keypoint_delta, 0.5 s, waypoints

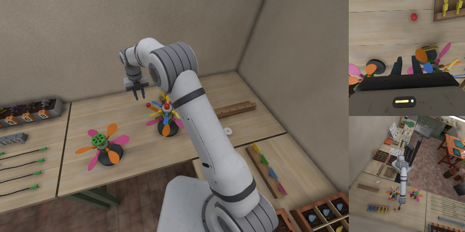R -184 594 571, 3 100 -8, 94 0 33, 26. Base. Head 11 53. Camera 801, 0 80 60, 100 0 0

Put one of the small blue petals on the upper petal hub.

R634527623489500534488500536 B500500500
